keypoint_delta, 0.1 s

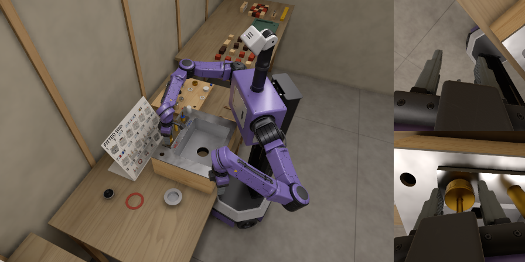R -156 1112 907, 0 100 0, 15 0 99, 55. L 94 996 547, 0 100 0, -20 0 98, 51. Base. Camera 1323, 0 76 65, 100 0 0

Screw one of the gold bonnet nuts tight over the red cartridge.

R500500501506500539494500460 L500500500 B500500500
